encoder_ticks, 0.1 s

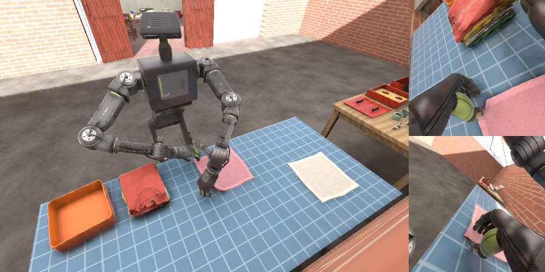R joints 59 46 -90 109 105 -29 -53, 357 -21 820, 0 33 -94, 0 94 33, 26, tips 15 26 124, 21 67 125, 4 68 125, -12 68 122, -28 70 109. L joints 79 0 -97 44 99 -65 -41, 559 -20 822, -5 35 -94, -12 93 35, 26, tips 15 -26 124, 21 -68 125, 4 -68 125, -13 -68 122, -28 -70 109. Torso joints 407. Base. Camera 990 -262 1607, -66 33 -68, 44 90 0
2721,2577,1024,3292,3242,1716,1448,26,15,26,124,21,67,125,4,68,125,-12,68,122,-28,70,109,2951,2047,944,2545,3169,1311,1580,26,15,-26,124,21,-68,125,4,-68,125,-13,-68,122,-28,-70,109,407,0,0,2048

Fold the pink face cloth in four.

2758,2592,1003,3312,3227,1710,1483,26,15,26,124,21,67,125,4,68,125,-12,68,122,-28,69,109,2957,2049,954,2557,3175,1316,1585,26,15,-26,124,21,-68,125,4,-68,125,-13,-68,122,-27,-70,109,407,0,0,2048
